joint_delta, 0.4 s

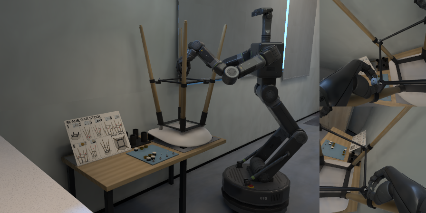R joints 65 19 -30 81 40 -94 6, 609 -160 1083, -1 -5 -100, 92 38 -3, 15, tips 14 30 125, 24 59 125, 5 61 125, -10 43 56, -22 41 51. L joints 62 23 -30 88 38 -97 15, 589 181 1082, -1 5 -100, -97 26 2, 16, tips 14 -31 124, 24 -60 125, 6 -62 125, -10 -43 56, -22 -42 51. Torso joints 344. Base. Camera 570 2133 1266, 10 -97 -21, -100 -10 0

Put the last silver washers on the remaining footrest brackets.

R502497498483491516495485t501514496i499494498m500491496r500500500l501499501 L499499499493494510499485t501483495i499509497m500510496r500500500l501501501 B500500500
